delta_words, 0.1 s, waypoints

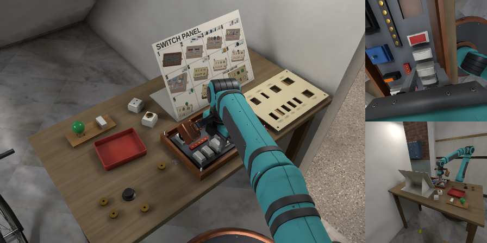R 127 820 682, 0 100 0, 63 0 -78, 43. Base. Camera 1710, 1 72 69, 100 -2 0

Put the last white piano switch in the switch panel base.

R down 4 tipaway 0 close 9 B500499501
